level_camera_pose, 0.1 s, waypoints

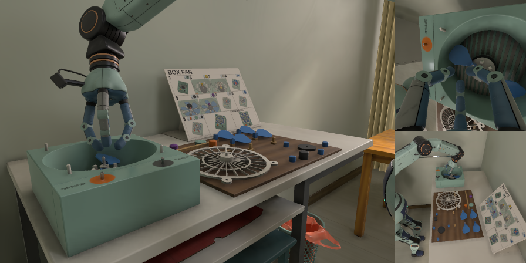R -178 135 517, 10 90 -43, -18 44 88, 25, tips 0 -21 146, 18 11 147, -17 10 146. Base. Camera 255, 0 22 98, 100 2 0
R455534379510590457482544588025t500500500i500500500m500500500 B500500500

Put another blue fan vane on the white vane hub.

R455526379511590457482544588026i501501500m499501500
